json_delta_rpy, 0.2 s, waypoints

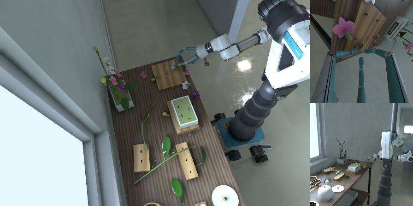R 390 -372 62, 80 -19 -56, 57 -4 82, 24, tips 0 -18 199, 16 9 199, -16 9 200. Base. Camera 575 429 1079, 1 -48 -88, -98 18 -10

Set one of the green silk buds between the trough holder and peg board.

{"arm": {"position": {"x": -23.5, "y": 5.0, "z": 16.6}, "grip": 0.14, "thumb": {"thumb_x": 0.0, "thumb_y": -0.1, "thumb_z": 0.0}, "index": {"index_x": 0.3, "index_y": 0.4, "index_z": -0.1}, "middle": {"middle_x": 0.0, "middle_y": -0.2, "middle_z": -0.1}}, "base": {"forward": 0.0, "left": -0.1, "turn_left": 0.0}}
